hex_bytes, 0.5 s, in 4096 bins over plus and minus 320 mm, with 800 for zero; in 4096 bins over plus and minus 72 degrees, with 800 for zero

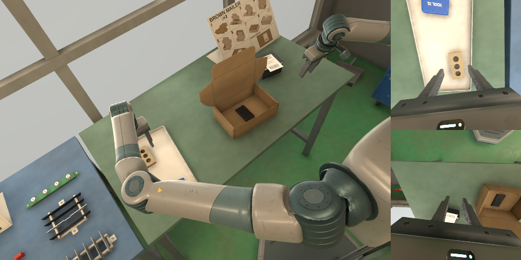R 379 838 865, -13 97 22, -86 0 -52, 40. L -354 942 588, 0 100 0, -83 0 -56, 76. Base. Camera 1869, -10 81 58, 99 13 0

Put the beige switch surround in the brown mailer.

800800800800800800B0C7EF80B8BA800800800778800800800
